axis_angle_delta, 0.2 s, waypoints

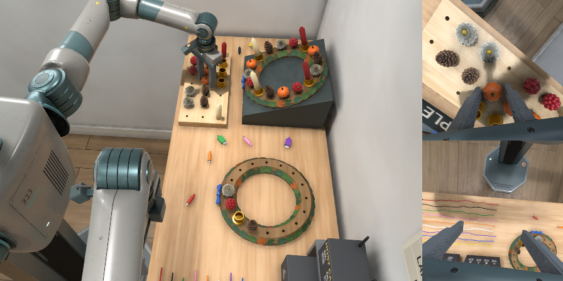R 413 -101 378, 0 0 -100, 0 100 0, 128. L 409 662 53, 0 0 -100, -77 63 0, 52. Base. Camera 578 -341 1091, -9 57 -82, 99 14 -1

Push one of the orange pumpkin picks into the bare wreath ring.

right position: 0.0 0.0 0.0; rotation: 0.85 -0.43 0.30 0.1
left position: 0.0 0.0 -0.6; rotation: 0.21 -0.83 -0.51 0.5; gripper: 5.1
base: 0.0 0.0 0.0
